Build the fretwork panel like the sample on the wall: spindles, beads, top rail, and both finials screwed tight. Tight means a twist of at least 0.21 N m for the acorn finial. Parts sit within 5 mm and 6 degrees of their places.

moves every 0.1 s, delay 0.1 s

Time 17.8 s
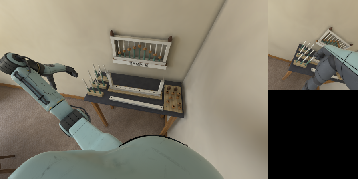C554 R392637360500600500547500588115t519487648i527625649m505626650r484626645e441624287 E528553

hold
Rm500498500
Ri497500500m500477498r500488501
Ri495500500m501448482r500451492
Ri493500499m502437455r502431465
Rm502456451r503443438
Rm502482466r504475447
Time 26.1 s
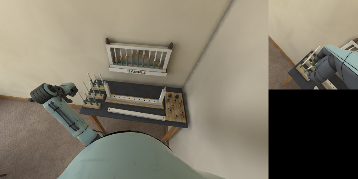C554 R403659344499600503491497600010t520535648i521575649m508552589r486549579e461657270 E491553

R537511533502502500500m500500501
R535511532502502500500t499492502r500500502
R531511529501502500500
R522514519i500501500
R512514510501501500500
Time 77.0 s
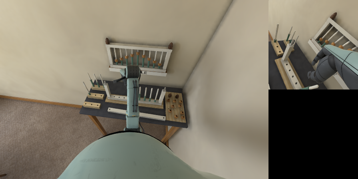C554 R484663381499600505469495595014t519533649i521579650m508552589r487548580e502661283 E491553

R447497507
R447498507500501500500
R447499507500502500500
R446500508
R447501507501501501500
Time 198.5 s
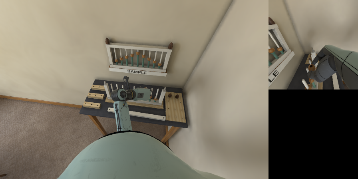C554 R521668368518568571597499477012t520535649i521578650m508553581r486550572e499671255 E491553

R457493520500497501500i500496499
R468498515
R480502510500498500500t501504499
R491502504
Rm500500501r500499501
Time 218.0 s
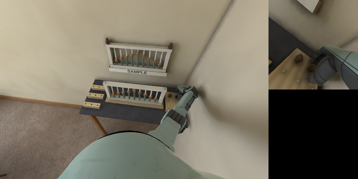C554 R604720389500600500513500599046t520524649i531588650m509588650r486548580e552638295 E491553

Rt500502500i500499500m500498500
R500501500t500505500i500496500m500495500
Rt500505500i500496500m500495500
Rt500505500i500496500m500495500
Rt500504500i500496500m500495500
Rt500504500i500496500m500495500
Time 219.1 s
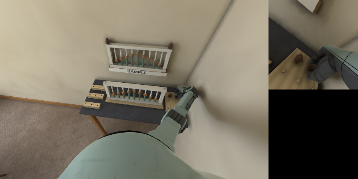C554 R604720389500600500513500599027t519532649i531578650m509577650r486548580e552638295 E491553

R500499500t501512497i499498499m499494498r500501497
R500493500t502514497i499497499m499494498r500500496
R500485500t501512498
R499482499t501511498i500495499m500493498r500500497
R500483499r500500497
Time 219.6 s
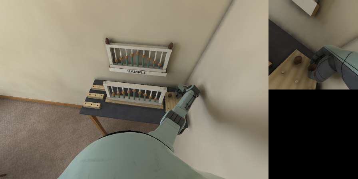C554 R604716389500600500513500599024t520534649i530578650m508577650r486548576e551640294 E491553

R500491500t501512497i499495498m500492497r500500497
R500496501i499495498r500501497
Rr500501497
R500500500t500513496r500501497
Rt500514496i499495499r500501497
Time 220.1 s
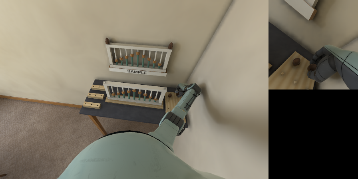C554 R604713389500600500513500599023t520534649i531577649m508576650r486549571e550641293 E491553

R500496500e500496500
R500489500r500501498e500489500
R500482500i499494498m500492497r500502499e500482500
R500477500e499480500
R499474499e499481499
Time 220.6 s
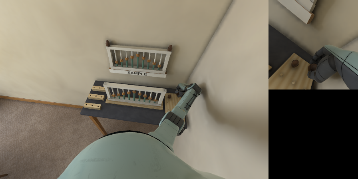C554 R604712389500600500513500599023t520535649i530576649m508576650r486552567e550642293 E491553

R499477499t500512497i500496499m500493497e499480500
R500479500t500510498i500497500m500494498e500478501
R500479500e500478501
R500478500i499497499e500478501
R500479500e500478501
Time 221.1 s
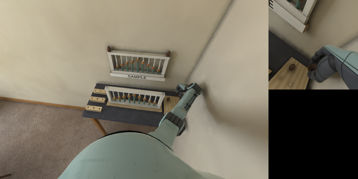C554 R604711389500600500513500599023t520534649i531576650m509577650r486552567e550643293 E491553

R500479500e500479501
R500480500e500479501
R500485500e501478501
R500493500e501486501
hold
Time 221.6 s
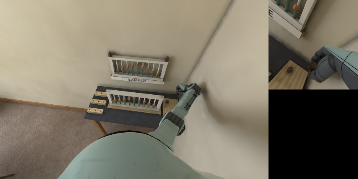C554 R604713389500600500513500599023t520534649i531577649m509577650r486552567e550642293 E491553

hold
hold
hold
R491493496500493500500
R481487492500485500500
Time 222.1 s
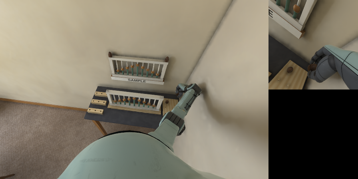C554 R603712389500600500511500599023t520534649i531577649m509577650r486552567e550641293 E491553

R475483489500479500500t499511497m499493497
R470480487500475500500t499513496i499496499m499492497
R468478487500474500500t500514496i499495499m499491497
R468479487499474501500t500515496
R468479487499473501500
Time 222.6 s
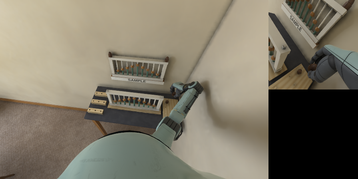C554 R588702382501600501469499595023t520535648i530577650m508577650r486552567e547646289 E491553

R468479487499473501500
R468479487499474501500
R467478487499474501500
R468479487499473501500
R470480488499474501500
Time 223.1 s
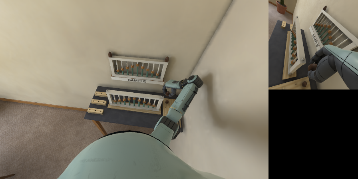C554 R571690375501600501427500568023t520535648i530577650m508577650r486552567e544647290 E491553

R475486490499477501500
R481493493498479501500
R489501496498482501500
R495506498499485501500
R498506499500491501500
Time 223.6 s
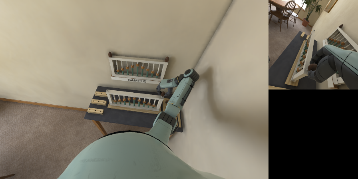C554 R561687371500600500406500534023t520535648i530577650m508577650r486552567e543644295 E491553

hold
Rt500512497i500496499
Rt499509498i500497499m500492497
hold
R501502500m500493497
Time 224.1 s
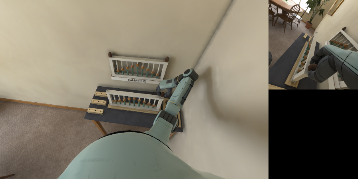C554 R560687371500600500404500529023t519534649i531576649m508577650r486552567e543643296 E491553

R502504499t500510497
R501506499
R500507500
R500505500
hold
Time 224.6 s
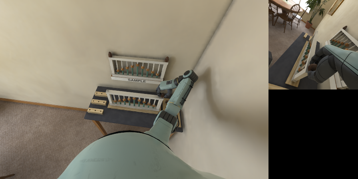C554 R561690371500600500404500530023t519534648i531576649m508576650r486552567e543643296 E491553

hold
hold
R500501500500505500500
R499503500500513500500
R499503499500524500500
R500501499500534500500t500511497m500492497
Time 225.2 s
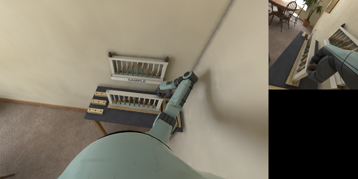C554 R561691371500600500408500538023t519534648i531576649m508577650r486552567e542645294 E491553

R500500499500540499500t500513497i499496499
R500499499500542499500t501515497i499495499m500491497
R500499500500541500500
R499500500501540500500m500490496
R499500500501539499500
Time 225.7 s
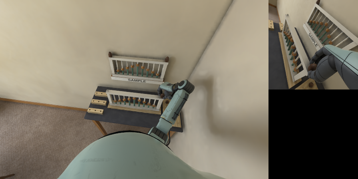C554 R561692370500600499457501590023t519535649i531576650m508577650r486552567e532659278 E491553

R500500500500537499500
R500500500500536500500
R500500500500535500500
R500500500500535499500
R499500500500535499500
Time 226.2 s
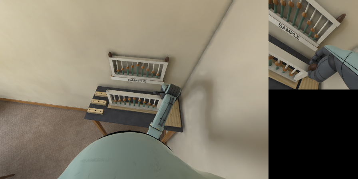C554 R561692370499600500527500596023t520535649i531576650m509577650r486552567e520666269 E491553

R499500500500535500500
R500500500500535500500
R500500500500535500500
R500500500499536500500
R500500500499537500500
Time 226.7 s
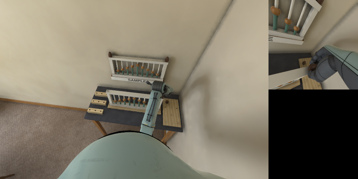C554 R560692370500600501581500558023t520535649i531576650m509577650r486552567e514665272 E491553

R500500500500539500500
R500500500500540500500
R500500500499537500500
R500500500499532500500
R500499500499522500500
